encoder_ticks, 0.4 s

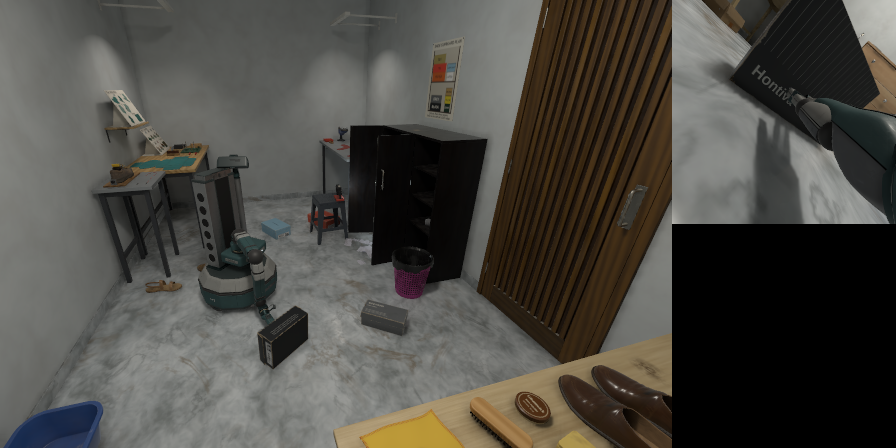R joints 33 84 104 -71 0, 507 -271 -4, 37 -24 -90, 75 -49 44, 29, tips 55 104 74, 27 143 97, 5 153 103. Torso joints 7. Base. Camera 1512 -1483 1460, -39 83 -41, 91 42 0
2422,3001,3234,1240,2049,29,55,104,74,27,143,97,5,153,103,7,0,0,2048

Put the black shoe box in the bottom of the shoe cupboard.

2429,2771,3419,1421,2048,29,55,104,75,26,143,97,4,153,101,7,0,0,2048
